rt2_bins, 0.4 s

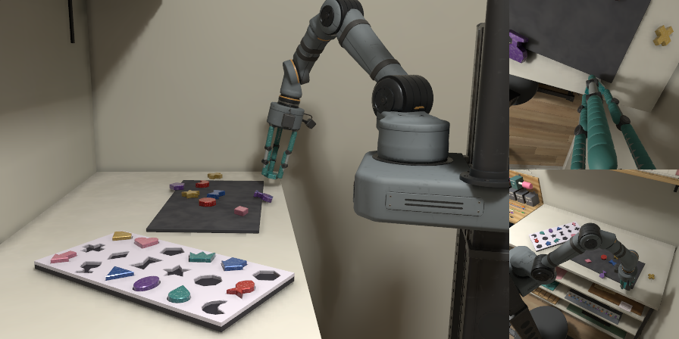R 450 -418 870, 22 5 -97, 97 -16 21, 39. Base. Camera 73 1086 1197, 27 -94 -20, -96 -28 0

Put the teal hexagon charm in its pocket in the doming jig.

0 111 196 144 128 134 124 197 128 128 128
